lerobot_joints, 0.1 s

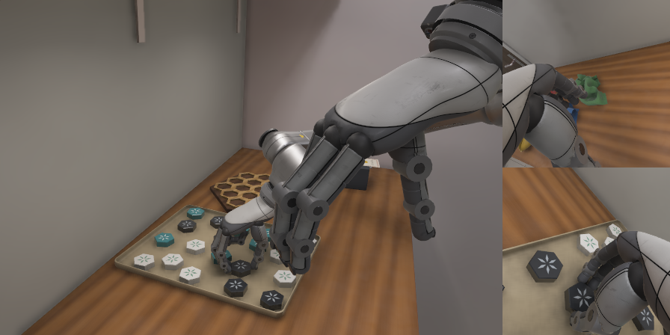R joints 11 62 -15 103 -140 63 -140, 565 -432 23, 0 0 -100, 97 -24 0, 38, tips 14 23 134, 25 77 136, 6 77 136, -11 44 71. L joints 88 41 -64 119 61 -99 92, 613 5 351, 0 0 -100, -100 0 0, 104, tips 9 10 133, 25 -112 135, 6 -113 135, -11 -113 131. Torso joints 777. Base. Camera 793 254 514, -31 -88 -36, -95 32 4
{"right_j1.pos": 10.8, "right_j2.pos": 62.4, "right_j3.pos": -14.6, "right_j4.pos": 103.0, "right_j5.pos": -139.9, "right_j6.pos": 63.4, "right_j7.pos": -140.0, "right_grip.pos": 37, "right_thumb_x.pos": 14.0, "right_thumb_y.pos": 22.6, "right_thumb_z.pos": 134.2, "right_index_x.pos": 25.3, "right_index_y.pos": 76.9, "right_index_z.pos": 135.6, "right_middle_x.pos": 6.4, "right_middle_y.pos": 76.7, "right_middle_z.pos": 135.7, "right_ring_x.pos": -10.7, "right_ring_y.pos": 43.6, "right_ring_z.pos": 71.3, "left_j1.pos": 87.5, "left_j2.pos": 40.7, "left_j3.pos": -64.1, "left_j4.pos": 118.9, "left_j5.pos": 61.2, "left_j6.pos": -98.5, "left_j7.pos": 91.7, "left_grip.pos": 100, "left_thumb_x.pos": 8.8, "left_thumb_y.pos": 9.9, "left_thumb_z.pos": 133.1, "left_index_x.pos": 24.9, "left_index_y.pos": -112.4, "left_index_z.pos": 134.9, "left_middle_x.pos": 6.5, "left_middle_y.pos": -112.6, "left_middle_z.pos": 135.3, "left_ring_x.pos": -11.3, "left_ring_y.pos": -113.2, "left_ring_z.pos": 131.3, "t1.pos": 776.8, "forward.pos": 0.0, "left.pos": 0.0, "turn_left.pos": 0.0}

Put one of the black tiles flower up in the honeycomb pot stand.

{"right_j1.pos": 11.0, "right_j2.pos": 63.3, "right_j3.pos": -14.2, "right_j4.pos": 103.8, "right_j5.pos": -139.0, "right_j6.pos": 64.1, "right_j7.pos": -139.7, "right_grip.pos": 21, "right_thumb_x.pos": 13.9, "right_thumb_y.pos": 29.6, "right_thumb_z.pos": 133.2, "right_index_x.pos": 25.5, "right_index_y.pos": 74.3, "right_index_z.pos": 134.6, "right_middle_x.pos": 6.4, "right_middle_y.pos": 74.4, "right_middle_z.pos": 134.8, "right_ring_x.pos": -10.7, "right_ring_y.pos": 43.5, "right_ring_z.pos": 68.8, "left_j1.pos": 87.5, "left_j2.pos": 40.7, "left_j3.pos": -64.1, "left_j4.pos": 118.9, "left_j5.pos": 61.2, "left_j6.pos": -98.5, "left_j7.pos": 91.7, "left_grip.pos": 100, "left_thumb_x.pos": 8.8, "left_thumb_y.pos": 9.9, "left_thumb_z.pos": 133.1, "left_index_x.pos": 24.9, "left_index_y.pos": -112.4, "left_index_z.pos": 134.9, "left_middle_x.pos": 6.5, "left_middle_y.pos": -112.6, "left_middle_z.pos": 135.3, "left_ring_x.pos": -11.3, "left_ring_y.pos": -113.2, "left_ring_z.pos": 131.3, "t1.pos": 776.8, "forward.pos": 0.1, "left.pos": 0.1, "turn_left.pos": 0.0}
